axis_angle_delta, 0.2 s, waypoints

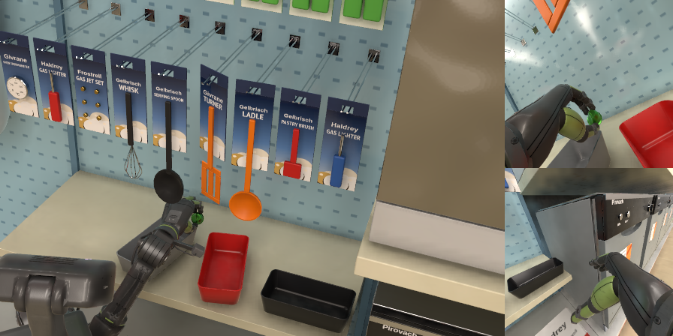R 467 -45 768, 40 64 -65, 91 -33 24, 96, tips 15 -12 123, 21 106 124, 4 106 125, -13 107 122, -28 104 102. L 484 538 732, 58 51 -64, -39 -52 -76, 24, tips 16 -25 125, 24 -65 125, 6 -64 125, -10 -43 56, -22 -42 51. Camera -50 -766 1802, 40 74 -54, 90 -44 6

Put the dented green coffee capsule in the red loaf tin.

right position: 0.0 0.0 0.0; rotation: 0.97 -0.24 0.06 0.1
left position: 3.1 -8.2 -0.2; rotation: -0.50 0.80 -0.32 14.7; gripper: 1.0; thumb: 0.1 -1.2 -0.3; index: -0.1 0.6 -0.2; middle: 0.0 0.5 -0.2; ring: 0.0 0.0 0.0; little: 0.0 0.0 0.0
